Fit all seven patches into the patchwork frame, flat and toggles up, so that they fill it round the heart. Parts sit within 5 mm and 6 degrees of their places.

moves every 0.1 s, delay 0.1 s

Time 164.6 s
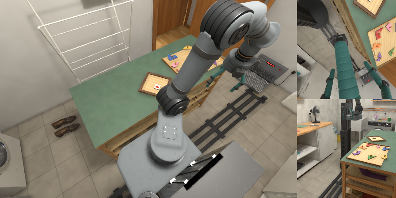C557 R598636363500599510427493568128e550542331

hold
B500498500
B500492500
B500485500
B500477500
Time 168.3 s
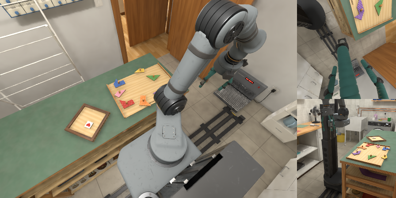C557 R584645370495598518419485557100e545542332

R452531525509487502460
R455532524508488502460
R459530521508489501460
R463528519508490500460
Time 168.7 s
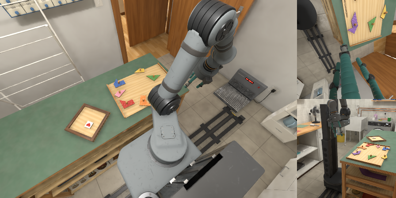C557 R565658381488595528411477539063e542544337

R466526517507492500466
R468526517507492500500
R469527517507492499500
R468529517507492499500
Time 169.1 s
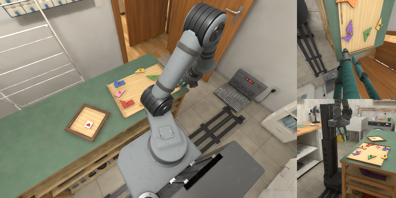C557 R551670388484592536407474525029e541551344

R465531518508492499500
R464534519509492498500
R464535519509492497500
R468532517508493497500
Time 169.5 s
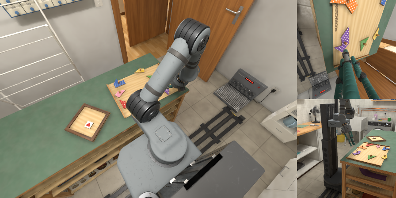C557 R535684396480588544404473510029e536565349

R478522512506495498500
R489511507504498499500
R497503504502499499500
hold
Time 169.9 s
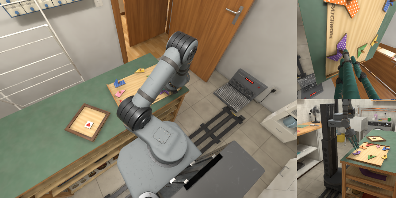C557 R529691399479585548403474504029e532572350

R500500501
hold
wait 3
R500500501
hold
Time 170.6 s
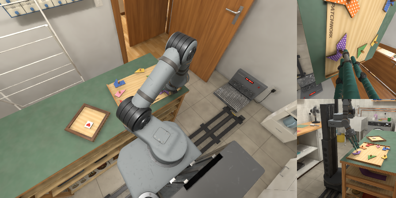C557 R529691399480585548403475504029e532572350

hold
hold
R500502501
R500506502500500501500
R499513502
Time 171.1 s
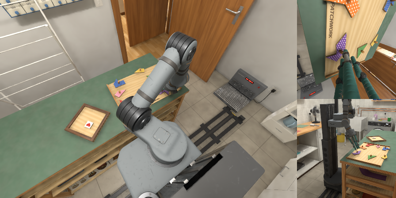C557 R529691400479585548403475504029e532574351

R499518501
R500515501
R500509500500500500484
R500505500
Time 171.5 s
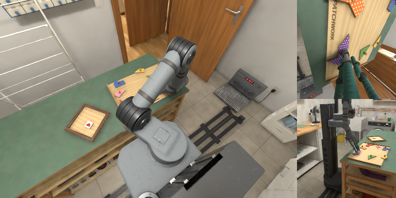C557 R529698400479585548404474504029e534579352

R500503500
hold
hold
hold
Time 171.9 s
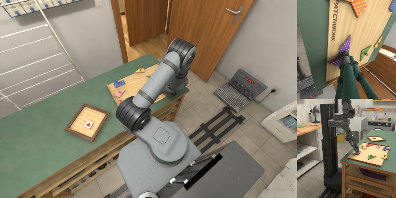C557 R529699400478585548404474504017e534580353

R500500500500500500495
R500499500
R500497500
R500493500
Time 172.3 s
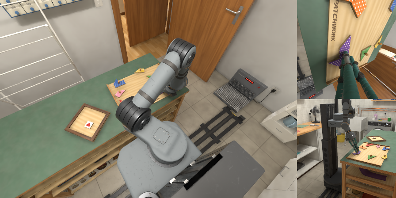C557 R529698400479585548404474504017e534579352

R500488499
R500483500
R500480500
R500483500500500500500
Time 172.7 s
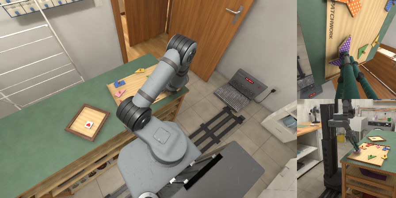C557 R529691400479585548404474504017e532573351

R500489500
R500495501
hold
hold
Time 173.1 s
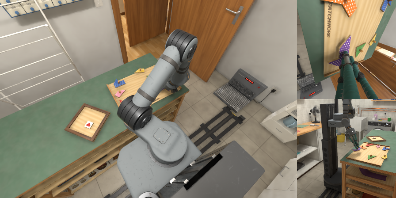C557 R529688400479585548404474504017e532570351

hold
R496499497500499500500
R490498494500496500500
R477496487498489499500
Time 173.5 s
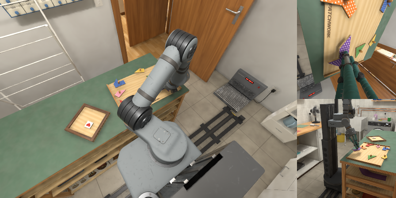C557 R527688399478585547403474502017e531570350

R464495479497483498500
R454494472496479498500
R448494468496476497500
R446494468496475497500
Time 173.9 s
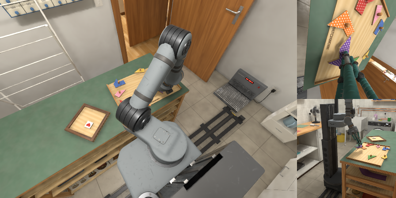C557 R509685388469588535406477475017e522564348

R445495468496474498500
R446496468497474498500
R446497468498475498500
R445498467498475498500
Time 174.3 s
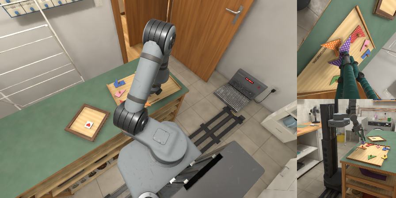C557 R486684374463591519421479442017e508560347

R444499467499475498500
R445500467499475499500
R446501467499475500500
R446502468500475502500
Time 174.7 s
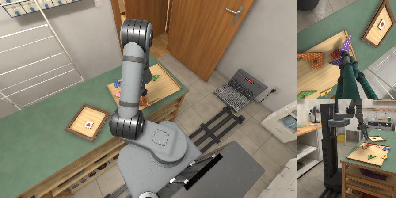C557 R462683360461592503447480417017e490559345

R445502468500475502500
R445503467499475502500
R445504467499475503500
R446506467499475504500
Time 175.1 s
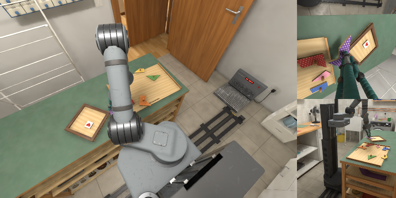C557 R439685346461591487482478404017e471561342

R447506468499476504500
R446507468498476505500
R445508469497476505500
R447508470497477505500
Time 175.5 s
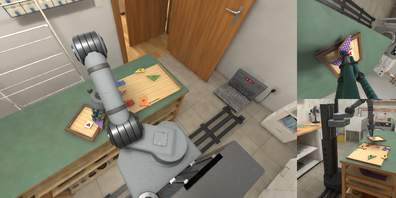C557 R416688332464588470520475405017e452568339

R451508472497478504500
R463506478497484504500
R476505487498490503500
R488505495
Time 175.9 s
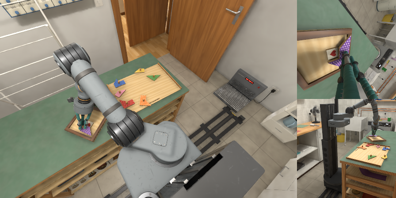C557 R400692322471586458545473415017e439575336

R496507500499499501500
R499506501
R500505501
hold
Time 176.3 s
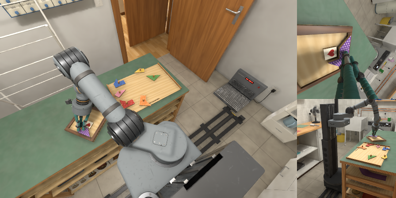C557 R399694321470585456546472415017e437578337

hold
hold
hold
R501500501
R503500502501500500500
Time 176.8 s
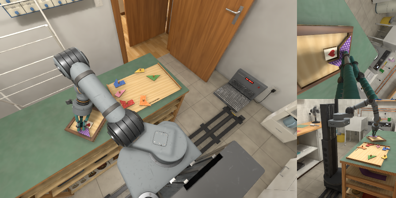C557 R399694322470585457546473415017e437578337

R504500502
R503502500
R501504500
R500505500
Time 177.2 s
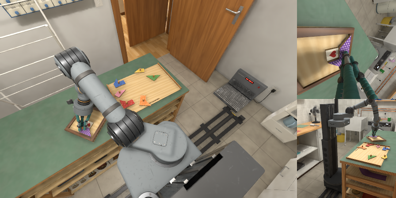C557 R400695322470585457546473415017e438578338

R500504500
R500503500
R500503500
hold
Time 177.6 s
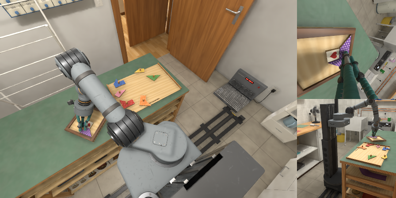C557 R400697322470585457546473415017e437580338

R500501500
hold
hold
R500501500500500500512
hold
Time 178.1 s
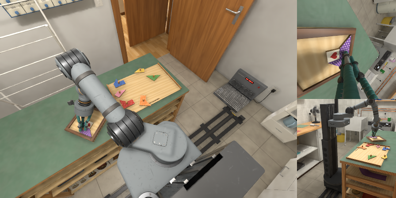C557 R400697322470585457546473415019e437580338

hold
hold
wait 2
R500497500
R500492500
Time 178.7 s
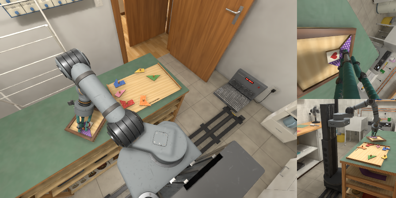C557 R400697322470585457546473415029e437580338

R501486500
R502482501500501500500
R508483508502503501500
R518488518504507503500
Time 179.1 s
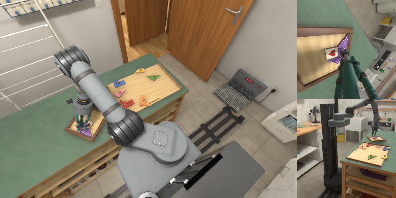C557 R400691323469586458545474414029e441573337

R529491529507511504500
R539492537510514503500
R544493542511515502500e542485498
R545494543511515501500e541487498
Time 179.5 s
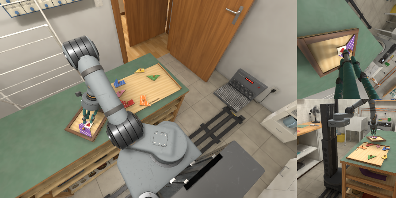C557 R414687336459588475530487405029e456566338

R545494543511516499500e537489496
R545495544511516498500
R545496544511516497500
R544496544510516496500
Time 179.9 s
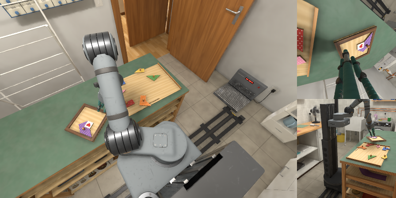C557 R433684354456590500506503400029e472563336

R544497545510516495500
R544498545509516494500
R544499544508515494500
R544499545508516493500
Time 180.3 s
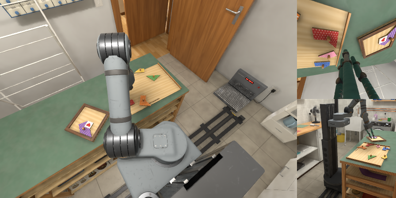C557 R452683373464591522484517403029e481562335

R544500546508516493500
R543501545508516492500
R543502545508516491500
R543502545507517491500
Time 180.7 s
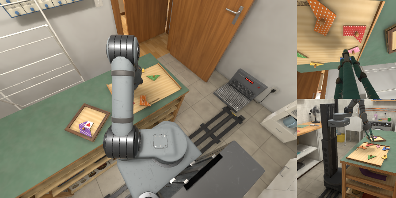C557 R471684392480591538465529411029e485567336

R542503546506517490500
R542504547506517489500
R542505547505517488500
R542506546503517487500
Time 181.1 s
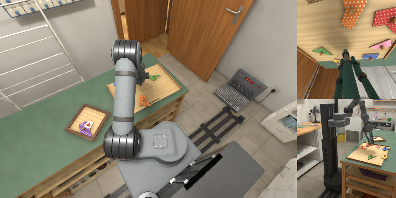C557 R490686411504588546450542424029e485575343

R542506546502517487500
R541507546500516486500
R535506541499514488500e497529537
R526505532499511491500e499524529
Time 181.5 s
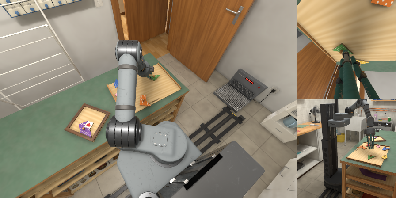C557 R508689429531585542442552437029e485584360

R515504519500507494500
R507504510
R501503505501501499500
R500503501
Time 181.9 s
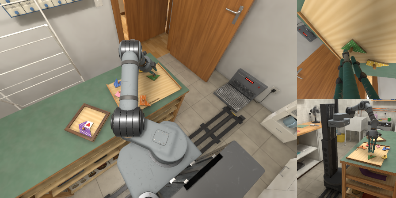C557 R515690436541583537440555442029e485589366

R499503501
hold
hold
hold
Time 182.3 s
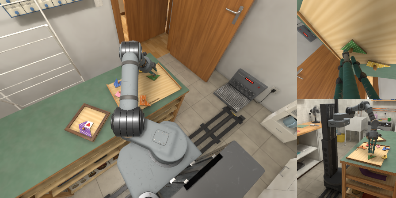C557 R514691437541583538440556442029e485590366

R500502500501500500500
R501505501
R501511501501499500500
R501516501
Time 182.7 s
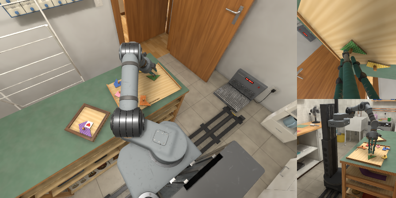C557 R515693437541583539441556443029e485592366

R500515500
R499509501501500500484
R499505500
R500502500
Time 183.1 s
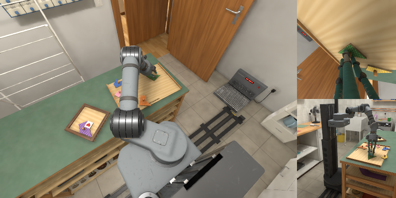C557 R515698437541582540441557443023e485596366

hold
hold
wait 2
R500499500500500500506
R500497500
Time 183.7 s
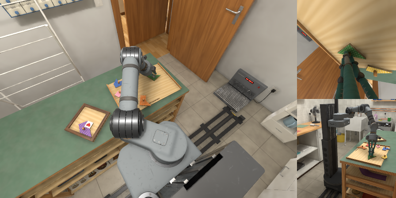C557 R515698437541582540441557443017e485596366

R500491500
R500485500
R500479500
R500476500
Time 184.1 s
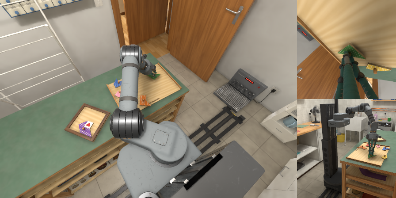C557 R515694437541582540441557443017e485591365

R500480500
R500487500
hold
hold
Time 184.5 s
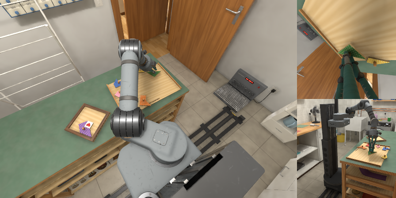C557 R515686437541582540441557443017e485586365

R500500500
hold
R499499499
R496499497499497501500
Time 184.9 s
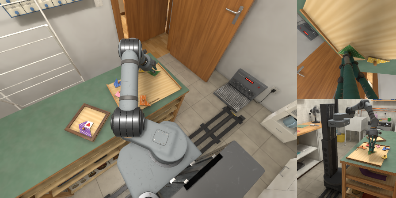C557 R515686437541582540441557443017e485586365

R492498493499493501500
R481496484499483501500
R470493474498473502500
R461492466496466502500
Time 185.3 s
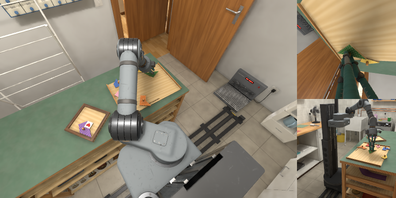C557 R507684430529584547456555429017e485580356

R457493463495463502500
R456494463495462501500
R456495463495462501500
R456495463495461500500
